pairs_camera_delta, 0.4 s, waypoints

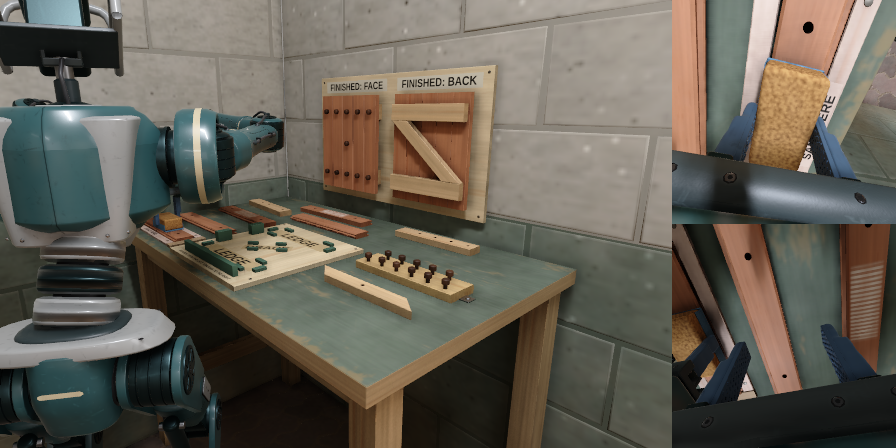R -397 -112 1397, 0 97 25, 76 -17 63, 72. L -496 -15 1316, 0 96 26, -76 18 -63, 51. Base. Camera 361, -1 -97 -26

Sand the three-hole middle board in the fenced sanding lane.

R: position x=+0 y=+0 z=+2 rotation rx=-0.1 ry=+0.1 rz=-0.3 | L: position x=-16 y=+4 z=+18 rotation rx=-0.2 ry=-0.2 rz=-0.1 grip=-10 | base forward=+0 left=+0 turn_left=+0.0
